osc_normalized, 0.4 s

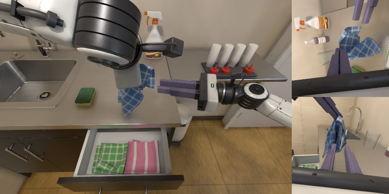R 497 -56 1067, 29 95 -11, 96 -29 1, 25. L 501 41 1148, 76 0 -64, -64 -14 -76, 2. Base. Head 0 46. Camera 151 0 1370, 70 0 -72, 0 -100 0

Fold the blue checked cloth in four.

[0.040, 0.105, -0.032, 0.000, 0.000, 0.000, 0.60, 0.000, 0.000, 0.000, 0.000, 0.000, 0.000, 1.00, 0.000, 0.000, 0.000, 0.000, 0.000]
